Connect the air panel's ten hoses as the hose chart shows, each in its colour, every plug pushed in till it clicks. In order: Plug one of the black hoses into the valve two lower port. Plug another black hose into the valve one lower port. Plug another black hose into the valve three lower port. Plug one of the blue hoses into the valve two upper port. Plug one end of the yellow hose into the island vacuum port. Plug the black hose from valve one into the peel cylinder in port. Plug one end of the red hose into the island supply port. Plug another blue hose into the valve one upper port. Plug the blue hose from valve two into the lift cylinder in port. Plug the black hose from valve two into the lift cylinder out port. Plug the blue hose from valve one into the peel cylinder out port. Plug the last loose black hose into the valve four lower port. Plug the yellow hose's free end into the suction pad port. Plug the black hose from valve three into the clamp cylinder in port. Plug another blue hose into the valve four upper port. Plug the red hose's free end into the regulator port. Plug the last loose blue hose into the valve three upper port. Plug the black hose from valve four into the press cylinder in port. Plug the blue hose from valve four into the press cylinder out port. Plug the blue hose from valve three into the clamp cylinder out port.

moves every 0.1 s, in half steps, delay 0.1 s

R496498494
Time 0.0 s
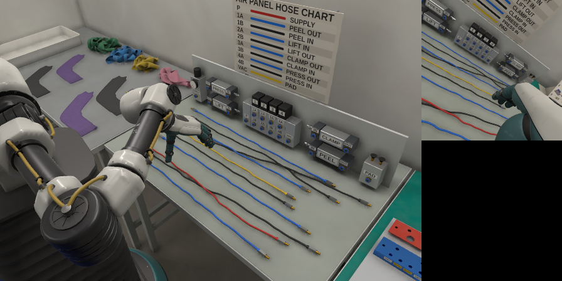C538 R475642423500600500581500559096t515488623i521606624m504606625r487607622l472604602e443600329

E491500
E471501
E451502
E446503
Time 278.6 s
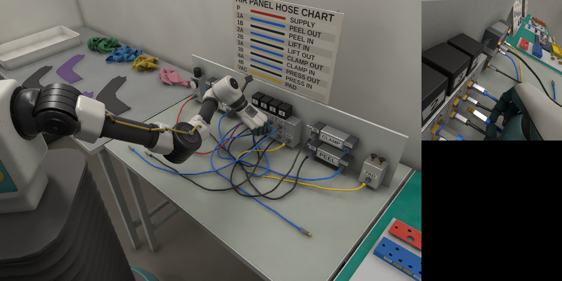C538 R535690498516597517575500433000t517538607i519552608m507545563r490543556l478542551e468646434

R499494496r500501500
R500492500m500499501r500500501l501499501
R503492503
R506494504
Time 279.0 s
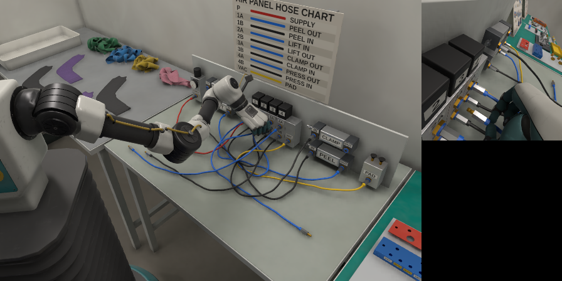C538 R535690499516597517575500434000t517537607i519552608m507546561r490544555l478543550e468646434

R504496505t502513492
R503496503
R503494503
R505494502
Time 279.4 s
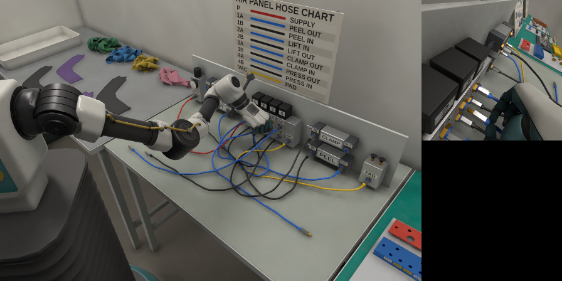C538 R537690500516597517575500434000t517537607i519552608m507545562r490543556l478542551e467646438

hold
Rt502516491i503486491
Rt503518489i504484489
Rt502514492i503487492
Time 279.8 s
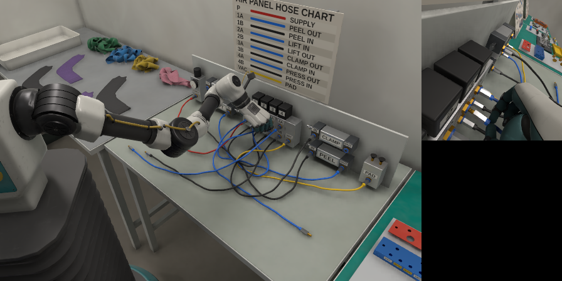C538 R537690501516597517575499434000t517537607i519552608m507545562r490543556l478542551e466645440

Rt502516490i503486491
R499496496t503519487i504483488
R501496497t503522485i504481486
R504496500t503519488i504483488
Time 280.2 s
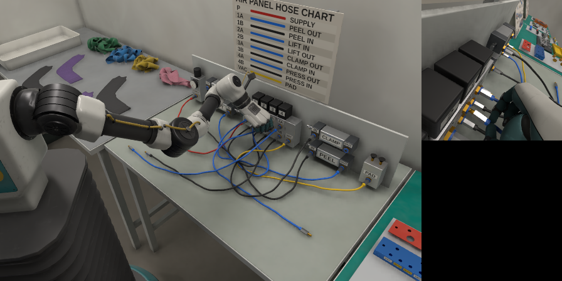C538 R538690501516597517575499433000t517537607i519552608m507545562r490543556l478542551e466645440

R506496500t503521485i504481486
R506496500t504524483i505480484
R509494501t504526481i505478482
R511494506
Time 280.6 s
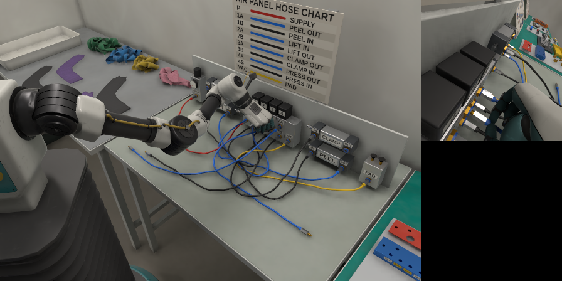C538 R539690502516597517575500433000t517537607i519552608m507545562r490543556l478542551e465645442

R513492510502500499500
R513494510
R510492509
hold
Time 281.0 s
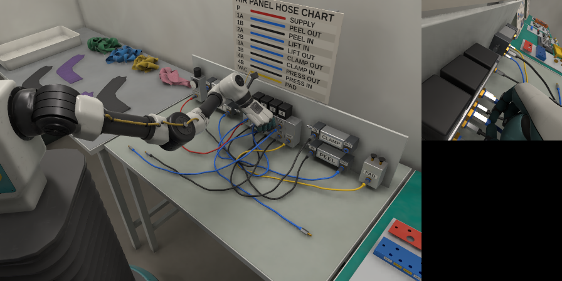C538 R540690502516597517575500433000t517538607i519552608m507545562r490543556l478542551e464644445

hold
hold
R504494500t505525481
R499494496t504519487i504484488m499499503r500499502l500499501
R498494494t502505495i501499496m499498507r500498505l501498505
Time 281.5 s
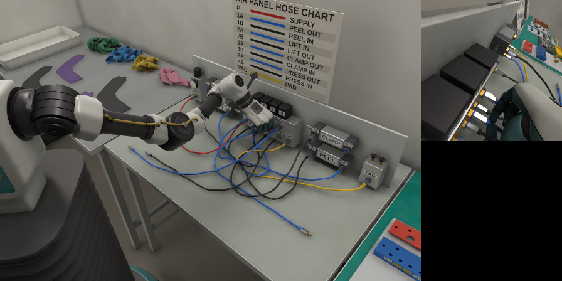C538 R540690502516597518575500434000t517538607i519552608m507545562r490543556l478542551e464644445

R497492497t501495501i499509500r501496507l500499506
R496486495t500493501i498511500m500500505r500498507l501498507
R493480494t500492502i498511501m500500502
R483476490501496502500t500496499i499505500m500500502r500501503
